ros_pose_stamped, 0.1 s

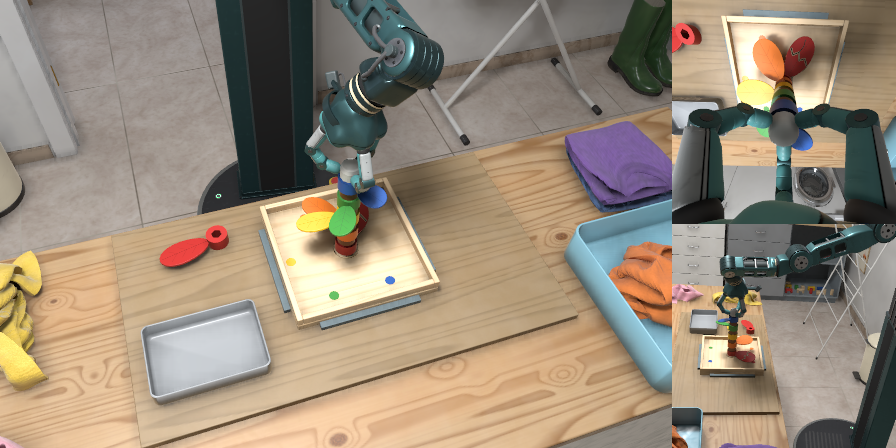R 615 69 232, 0 0 -100, 35 94 0, 30, tips 0 -23 137, 19 11 137, -20 12 137. Camera 1278 -95 966, -61 13 -78, 18 98 3
pose: {position: {x: 0.6148, y: 0.0685, z: 0.2319}, orientation: {x: 0.176, y: 0.984, z: 0.000, w: 0.001}}
gripper: {position: 0.0298}
thumb: {thumb_x: 0.0000, thumb_y: -0.0235, thumb_z: 0.1372}
index: {index_x: 0.0195, index_y: 0.0112, index_z: 0.1372}
middle: {middle_x: -0.0204, middle_y: 0.0118, middle_z: 0.1374}

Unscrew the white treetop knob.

pose: {position: {x: 0.6149, y: 0.0686, z: 0.2308}, orientation: {x: 0.073, y: 0.997, z: 0.000, w: 0.001}}
gripper: {position: 0.0154}
thumb: {thumb_x: 0.0000, thumb_y: -0.0227, thumb_z: 0.1356}
index: {index_x: 0.0163, index_y: 0.0095, index_z: 0.1356}
middle: {middle_x: -0.0185, middle_y: 0.0103, middle_z: 0.1354}
